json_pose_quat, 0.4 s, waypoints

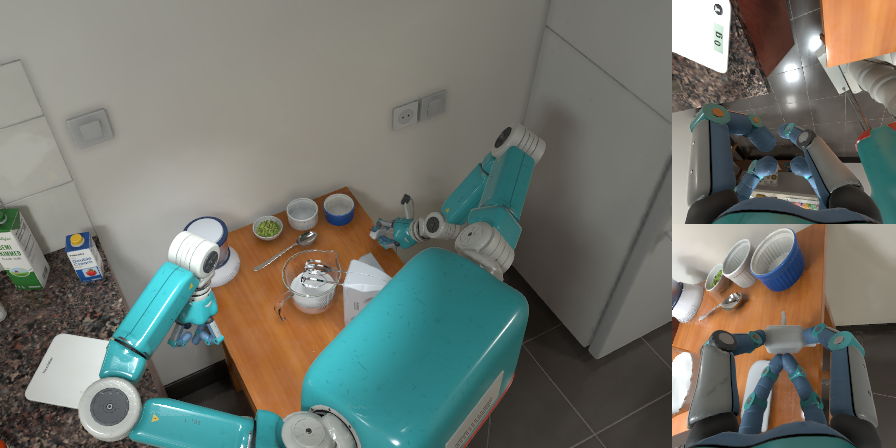R 411 -427 48, 77 15 -63, -59 -23 -78, 22, tips 0 -32 122, 34 0 123, 0 4 119, -5 0 120. L 369 228 381, -2 25 -97, 10 -96 -25, 6, tips 0 0 123, 19 0 91, 0 -19 91, -19 0 91. Base. Camera -345 597 1561, 44 -49 -75, -77 -64 -3
{"right": {"position": [0.411, -0.427, 0.048], "rotation": [0.318, -0.728, 0.532, -0.293], "gripper": 0.022, "thumb": [0.000, -0.032, 0.122], "index": [0.034, 0.000, 0.123], "middle": [0.000, 0.004, 0.119], "ring": [-0.005, 0.000, 0.120]}, "left": {"position": [0.369, 0.228, 0.381], "rotation": [0.124, -0.991, -0.053, 0.005], "gripper": 0.006, "thumb": [0.000, 0.000, 0.123], "index": [0.019, 0.000, 0.091], "middle": [0.000, -0.019, 0.091], "ring": [-0.019, 0.000, 0.091]}, "base": [0.000, 0.000, 0.000]}

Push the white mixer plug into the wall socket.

{"right": {"position": [0.419, -0.447, 0.072], "rotation": [0.144, -0.785, 0.496, -0.342], "gripper": 0.008, "thumb": [0.000, -0.008, 0.112], "index": [-0.002, 0.000, 0.105], "middle": [0.000, -0.022, 0.097], "ring": [0.022, 0.000, 0.095]}}
